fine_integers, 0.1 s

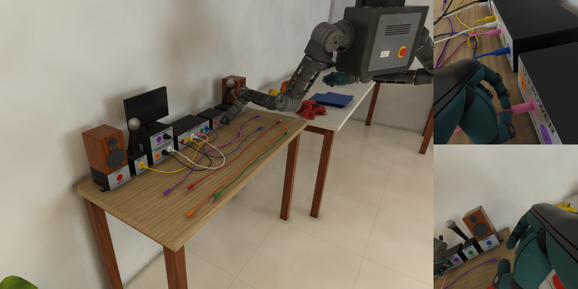R 343 -99 248, 8 89 -44, 99 -2 15, 9, tips 18 30 106, 18 64 108, 7 43 75, -10 40 66. L 529 479 31, 43 16 -89, 54 -83 12, 0, tips 17 -36 107, 22 -53 108, 7 -45 63, -10 -43 56. Base. Camera -918 1194 726, 81 -37 -46, -42 -91 -1
34333,-9859,24788,-15145,-16358,-11012,858,1783,2985,10610,1761,6384,10773,659,4302,7450,-1004,4021,6606,52899,47887,3077,-28922,-9037,-7399,0,1685,-3584,10662,2225,-5264,10839,693,-4451,6331,-994,-4319,5614,0,0,0

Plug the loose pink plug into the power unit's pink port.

34501,-9829,24827,-15144,-16372,-11026,902,1792,2985,10610,1697,6399,10767,657,4311,7470,-1006,4020,6615,53389,47904,3294,-28955,-8967,-7475,0,1816,-4367,10262,2049,-4572,10368,691,-4453,6377,-991,-4283,5652,-6,5,2
